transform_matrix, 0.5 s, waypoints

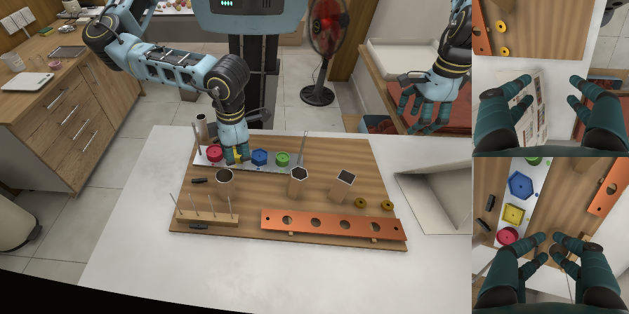R 437 13 153, -1 1 -100, 90 44 -1, 9, tips 19 -14 130, 19 11 129, -19 11 129, -19 -11 129. L 295 451 195, 0 0 -100, -100 -10 0, 55, tips 18 36 130, 19 -36 131, -19 -36 131, -19 36 131. Base. Camera 816 97 608, -63 -14 -76, -16 99 -4
right matrix: -0.443 0.896 -0.014 0.437 0.896 0.443 0.012 0.013 0.017 -0.008 -1.000 0.153; gripper: 0.009; thumb: 0.019 -0.014 0.130; index: 0.019 0.011 0.129; middle: -0.019 0.011 0.129; ring: -0.019 -0.011 0.129
left matrix: 0.099 -0.995 0.000 0.295 -0.995 -0.099 0.000 0.451 0.000 0.000 -1.000 0.195; gripper: 0.055; thumb: 0.018 0.036 0.130; index: 0.019 -0.036 0.131; middle: -0.019 -0.036 0.131; ring: -0.019 0.036 0.131
base: 0.000 0.000 0.000

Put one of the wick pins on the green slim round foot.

right matrix: -0.354 0.935 -0.026 0.567 0.935 0.354 0.015 -0.134 0.024 -0.019 -1.000 0.175; gripper: 0.015; thumb: 0.019 -0.016 0.131; index: 0.019 0.015 0.131; middle: -0.019 0.016 0.131; ring: -0.019 -0.016 0.131
left gripper: 0.056
